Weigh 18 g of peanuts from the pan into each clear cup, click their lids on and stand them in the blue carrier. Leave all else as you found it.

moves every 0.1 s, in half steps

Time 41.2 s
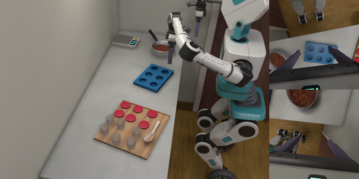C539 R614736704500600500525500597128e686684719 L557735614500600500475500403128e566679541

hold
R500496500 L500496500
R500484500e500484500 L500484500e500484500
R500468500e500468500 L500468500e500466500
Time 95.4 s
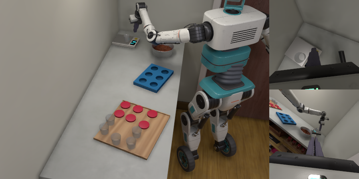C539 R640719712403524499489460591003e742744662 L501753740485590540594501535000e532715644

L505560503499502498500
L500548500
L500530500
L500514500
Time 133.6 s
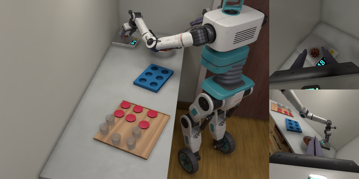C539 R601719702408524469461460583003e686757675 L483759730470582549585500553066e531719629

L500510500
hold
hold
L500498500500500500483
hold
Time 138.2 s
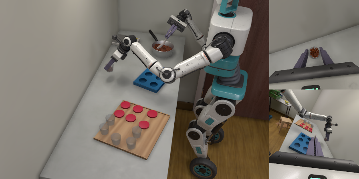C539 R553719654447524419418460542003e636757686 L456749610447582522539500592051e544721548

L505494476500508500500
L514490454500514500500
L523488437500520500500
L540488424501522498500
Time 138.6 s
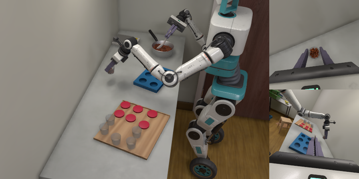C539 R553719655447524419418460542003e636757686 L459747601449582527548501587051e547722538

L556490421501522498500
L571492429500520500500
L580496437500516500500e556502413
L586500444499512498500
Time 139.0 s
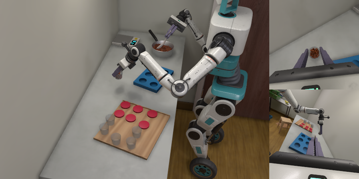C539 R553719654447524419418460542003e636756686 L474745585454581535561500580051e557722517

L591502446499512498500
L591502448499510498500
L591502448501510498500e577472421
L588512453501512498500e582504447
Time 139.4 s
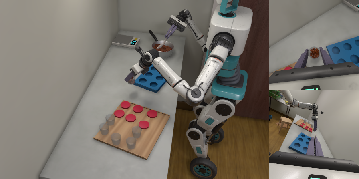C539 R553719654447524419418460542003e636757686 L494746574457582539567500574051e574717499

L579526456499510498500e585530471
L553554468499506498500
L528578481
L510580493
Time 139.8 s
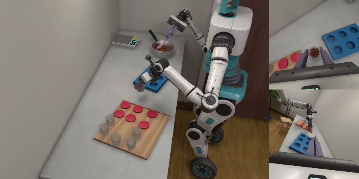C539 R553719654447524419418460542003e636756686 L506754567459582541571500570051e590725495

L503568497
L499548498
L500532500
L500516500
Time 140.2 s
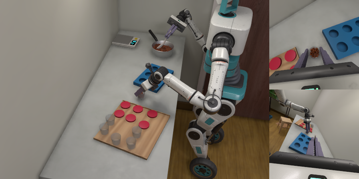C539 R553719654447524419418460542003e636756686 L506767567460582541571500571051e594728497

hold
hold
L502500499500500500516
hold
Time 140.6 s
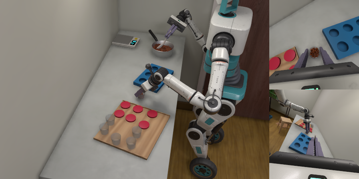C539 R553719654447524419418460542003e636756686 L507768567460582541571500571051e594729497

hold
hold
hold
hold
